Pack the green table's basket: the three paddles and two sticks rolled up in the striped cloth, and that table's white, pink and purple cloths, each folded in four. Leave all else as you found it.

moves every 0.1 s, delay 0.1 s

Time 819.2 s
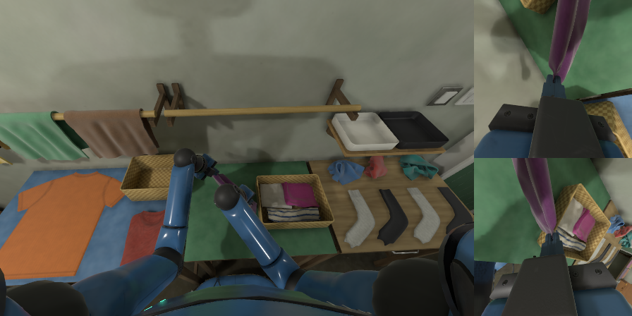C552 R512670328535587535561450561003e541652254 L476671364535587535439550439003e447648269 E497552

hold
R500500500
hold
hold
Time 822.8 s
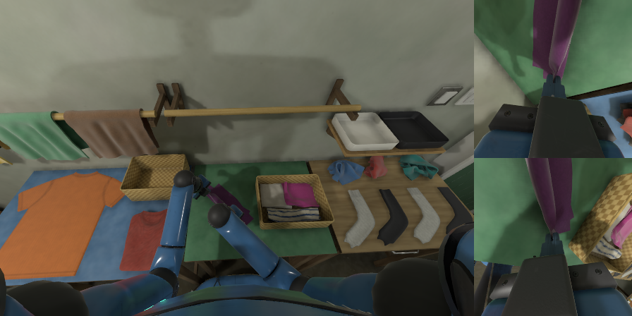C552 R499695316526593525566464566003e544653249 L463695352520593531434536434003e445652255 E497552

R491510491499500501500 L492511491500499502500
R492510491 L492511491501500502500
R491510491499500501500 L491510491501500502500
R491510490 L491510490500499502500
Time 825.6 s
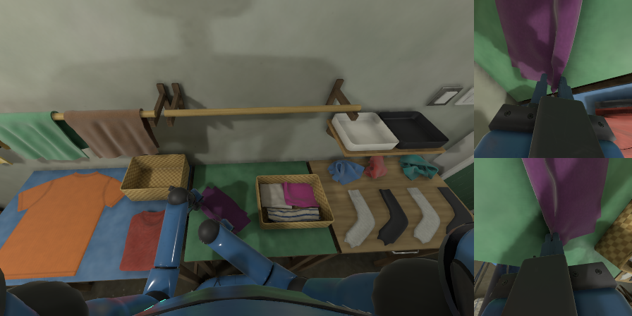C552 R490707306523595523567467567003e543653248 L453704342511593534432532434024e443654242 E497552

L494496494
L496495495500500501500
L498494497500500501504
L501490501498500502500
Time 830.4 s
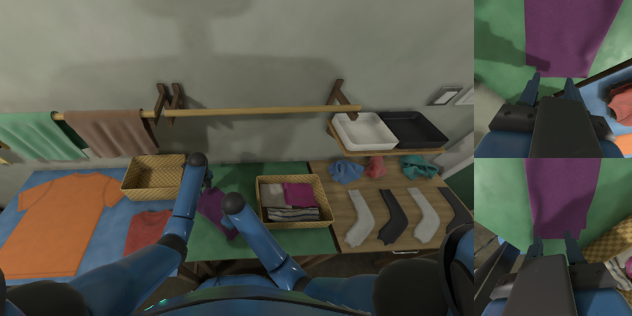C552 R495693314497600509550494587045e546653249 L459698356497600501435499424050e449645277 E497552

R505499511501483501503 L499501500501495502500
R505499511502483501500 L499500500501495502500
R504499510502483501500 L499500500501495502500
R503499509502484500500 L499501500501495502500
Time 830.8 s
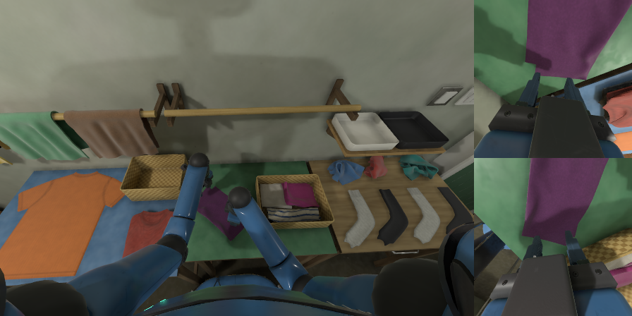C552 R497693319493599509525493596048e546653250 L459699356494600502442498419050e449645276 E497552

R502499509502484500504 L499501500500495502500
R502500508501485500500 L500501500500495501500
R501500508500486500500 L500501500501496501500
R501499508500485499500 L499501500501496502500
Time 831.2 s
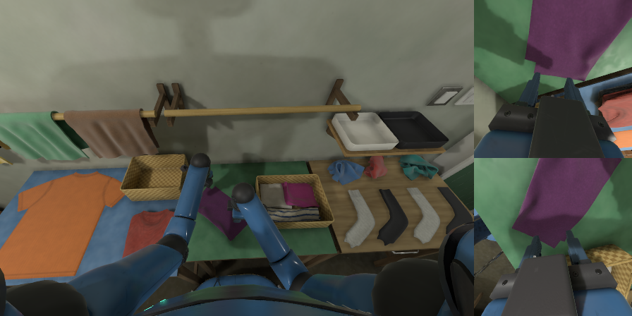C552 R499693323491599509501491600052e545653252 L458699356491600502449497414050e450645276 E497552

R501499508499484499503 L499500500501495502500
R500500507498484500500 L499500500501495501500
R500500507498484500500 L499501500501496501500
R501500507498484500500 L499501501501496502500
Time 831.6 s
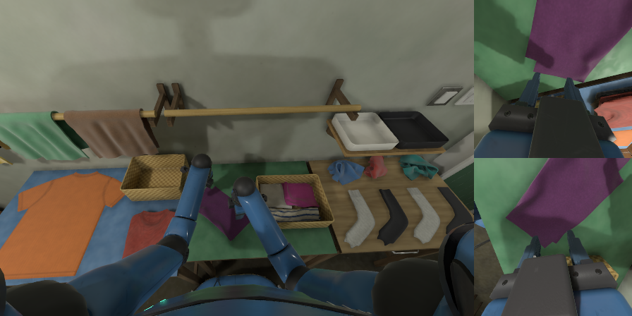C552 R499693327489599505477493597055e543652256 L458700356488599503455497411050e450645276 E497552

R501499507497484500500 L499501500501495502503
R501499507497485500500 L499500500501496501500
R500500507497485501504 L499500500501496501500
R500500505497486501500 L499501500501496502500
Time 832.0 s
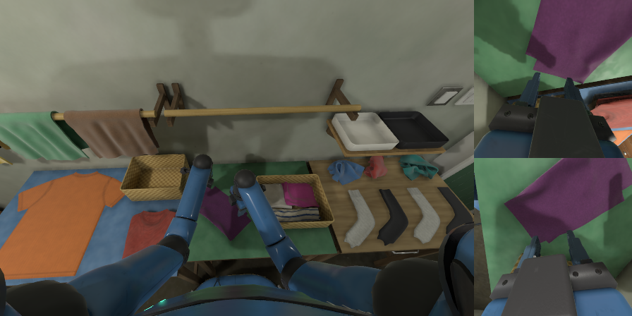C552 R499692330489599498454496588055e541651262 L458700356486599504461498408050e450645276 E497552

R500499505497487501500 L500501500501496501503
R501500505497488501500 L500500500501497501500
R500500504497490501504 L499500500500498501500
R500500503498492501500 L500500500500498501500
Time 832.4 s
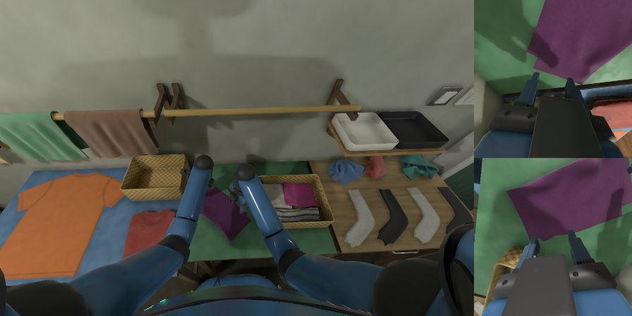C552 R499693333488599491436499577059e540650267 L457700356484599504466499406053e451646276 E497552

R500499503499494501500 L500500500501498501500
hold
R500500500500499500500
hold
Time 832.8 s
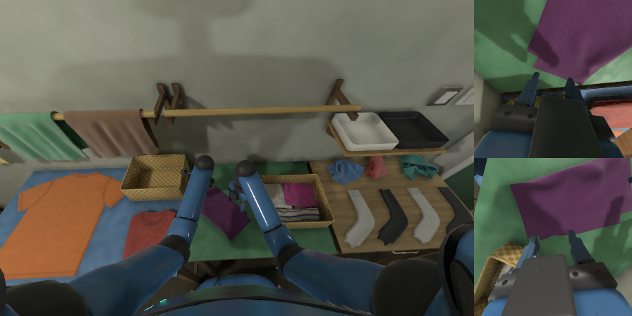C552 R499693334488598488429500571060e539649269 L457701356483598504469499405053e451646276 E497552

hold
L500504500
L500509500
L500512499499500499500
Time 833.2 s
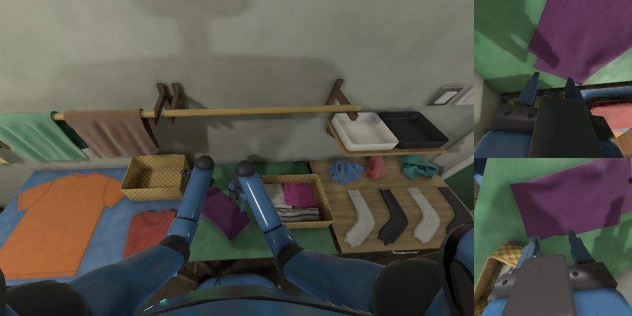C552 R499693334488598488429500570060e539649269 L457701356483598504468499405053e451645276 E497552

L500513499
L499511500
L499509500
L500505500
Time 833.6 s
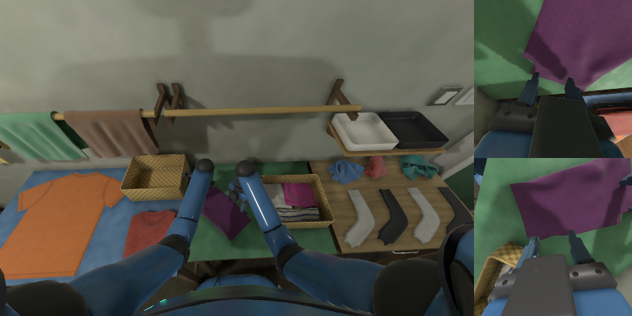C552 R499693334488598488429500570060e539649269 L457707356483599503468498405053e451645276 E497552

hold
hold
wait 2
L500502500
L499503500
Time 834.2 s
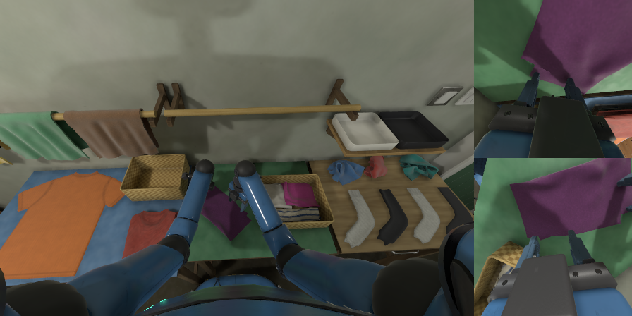C552 R499693334488598488429500570060e539649269 L457708356483599504468498405053e451645276 E497552

L499502500
L500502500500500500497
L500503499500500500496
L499503499500500500509
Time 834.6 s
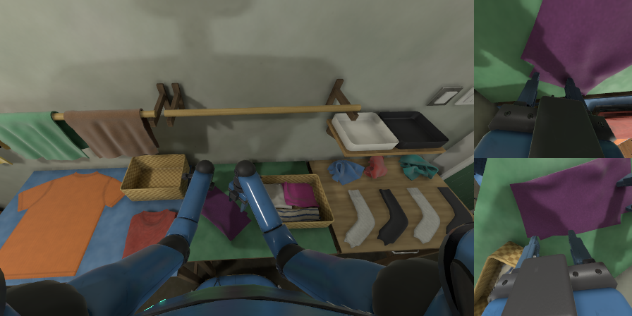C552 R499693334488598488429500570060e539649269 L457709357483599504468498405053e451645276 E497552

hold
L499502499499500500510
L499499499499501501500
L499499498500502501505
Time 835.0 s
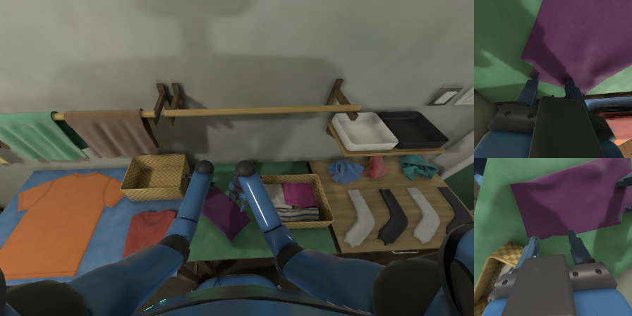C552 R499693334488598488429500570060e539649269 L457709356484599504468498405053e451645276 E497552

L498501498500503500500
L498502499500503500500
L498503499500503500500
L498503498500503500506
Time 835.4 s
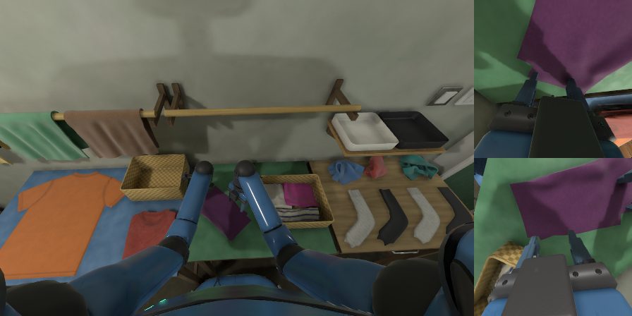C552 R499693334488598488429500570060e539649270 L456709356484599505464499407059e450646275 E497552

hold
L498502498499502500509
L497502498499503500500
L498502498500503501504
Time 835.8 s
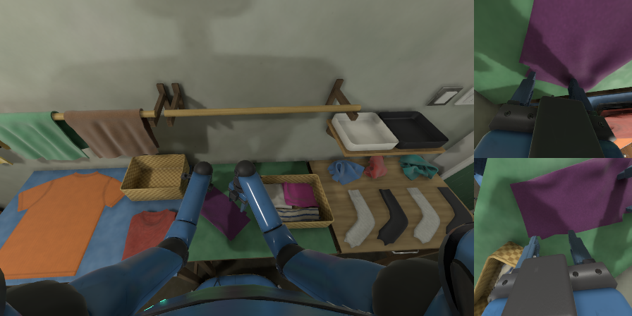C552 R499693334488598488429500570060e539649269 L456709356484599505461499408067e450646274 E497552

L499499498500503501500
L499499498500503500503
L498501499500502500500
L497503499500502500503
